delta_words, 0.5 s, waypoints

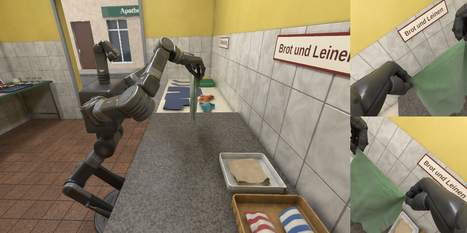R 110 172 859, 38 91 14, 86 -40 30, 0, tips 13 47 123, 21 52 126, 3 53 126, -13 47 121, -28 49 109. L 103 176 1094, 36 91 -20, -90 40 18, 0, tips 14 -44 124, 22 -50 126, 5 -48 125, -12 -46 122, -28 -49 110. Base. Camera 604, -1 41 91, 100 3 0

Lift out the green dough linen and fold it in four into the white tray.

R up 1 near 1 tipaway 0t507532482i498479490m502488494r500501500l500500500 L right 1 up 4 tipright 1t505468482i496521489m500510495r500500500l500500500
